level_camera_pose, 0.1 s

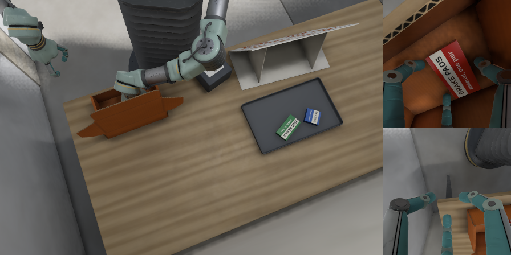R -474 1010 517, -1 100 1, 96 1 -29, 50, tips 0 -33 146, 29 16 146, -29 17 147. L -185 1137 399, 0 100 0, 93 0 38, 96, tips 0 62 147, 45 -27 147, -45 -27 147. Base. Camera 1956, 2 96 27, 100 -2 0
R381752379499600501596501471050t500500500i500500500m500500500 L454784350500600500593500538096t500500500i500500500m500500500 B500500500

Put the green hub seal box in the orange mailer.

Rm500500499 L454784350500600500593500538094t500494500i502499500m498499500
